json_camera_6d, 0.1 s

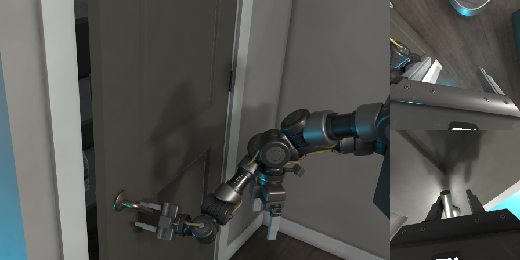R -168 267 1414, -94 -17 30, -21 97 -11, 53. L 177 231 1148, -6 91 42, 19 42 -89, 110. Camera 1685, 5 -91 -42
{"right": {"position": [-0.168, 0.267, 1.414], "rotation": [0.274, 0.166, 0.947, -0.212, 0.971, -0.109], "gripper": 0.053}, "left": {"position": [0.177, 0.231, 1.148], "rotation": [0.981, -0.030, 0.193, 0.187, 0.424, -0.886], "gripper": 0.110}}

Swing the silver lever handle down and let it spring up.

{"right": {"position": [-0.163, 0.252, 1.418], "rotation": [0.322, -0.015, 0.947, -0.121, 0.991, 0.057], "gripper": 0.050}, "left": {"position": [0.176, 0.231, 1.148], "rotation": [0.981, -0.030, 0.191, 0.185, 0.424, -0.887], "gripper": 0.110}}
